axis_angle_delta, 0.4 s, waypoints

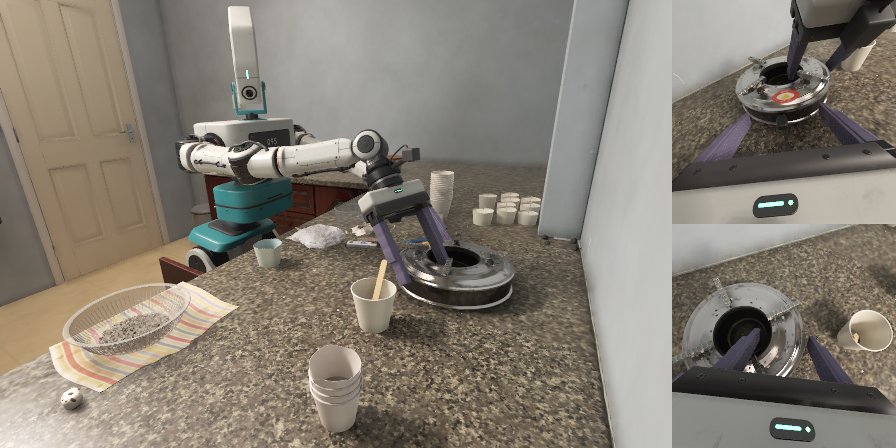R 784 -331 46, 53 -23 -82, -47 -88 -6, 88. L 740 -197 32, 68 -57 -47, -64 -77 0, 128. Camera 950 -900 337, -50 80 -32, 86 52 -4

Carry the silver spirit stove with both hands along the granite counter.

right position: -1.0 0.5 1.6; rotation: 0.06 -0.31 0.95 0.3
left position: -1.1 1.1 1.2; rotation: 0.83 0.18 0.53 0.4; gripper: 12.8
